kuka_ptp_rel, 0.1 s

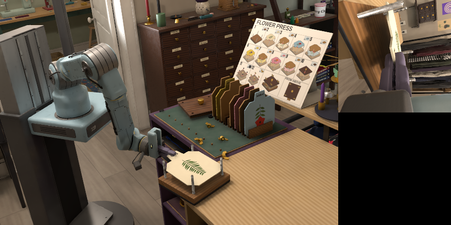R joints 33 66 13 125 19 -110 -66, 592 -162 74, 98 -15 -11, 10 -6 99, 2. Torso joints 568. Base. Camera 1143 -1207 788, -42 80 -42, 90 42 -10

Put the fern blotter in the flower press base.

PTP_REL {A1 -0.06, A2 0.85, A3 0.03, A4 -0.52, A5 0.12, A6 -0.41, A7 -0.01}
GRIP(0.2)
